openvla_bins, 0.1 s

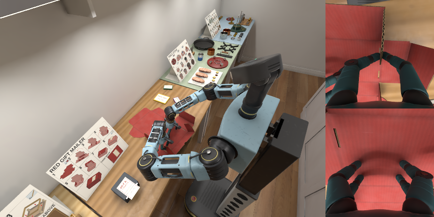R 63 178 1262, 6 68 73, -62 60 -51, 81, tips 19 -47 131, 19 50 131, -19 46 131, -19 -47 131. L 7 263 1129, 12 71 69, -62 60 -51, 0, tips 19 9 131, 19 -5 126, -19 -60 131, -19 49 131. Base. Camera 1059, -7 -68 -73

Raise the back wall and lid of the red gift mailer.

128 128 128 128 128 128 138 128 128 128 128 127 128 128 128 128 128 129 128 125 130 134 126 130 127 1 128 127 128 128 128 128 128 128 128 128 128 128 128 128 128
